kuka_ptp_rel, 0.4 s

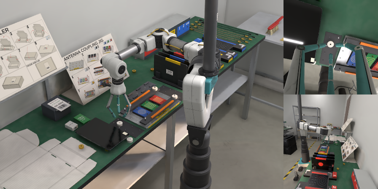R joints 87 36 -91 104 -96 87 9, 466 -63 62, 0 -1 -100, -51 -86 0, 41, tips 0 -27 199, 23 13 199, -23 14 199. Torso joints 337. Base. Camera -357 1533 1368, 33 -77 -55, -92 -39 0

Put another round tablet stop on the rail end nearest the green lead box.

PTP_REL {A1 -0.61, A2 0.04, A3 -0.34, A4 -0.03, A5 -0.65, A6 -0.56, A7 0.01}
GRIP(40.9)
